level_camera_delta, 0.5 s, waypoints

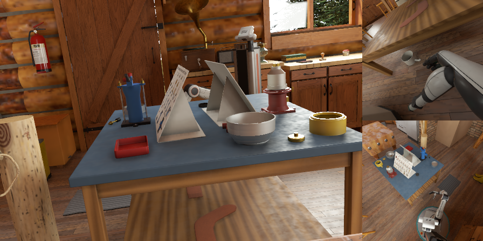R 29 872 2187, 82 58 1, -20 29 -93, 136, tips 21 -15 175, 30 149 177, 6 149 178, -18 150 173, -39 147 146. Base. Camera 1097, -3 23 97, 99 11 0

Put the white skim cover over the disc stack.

R550590460463513482499t500500501i500500501m500500500r500500500l499499500 B500500500
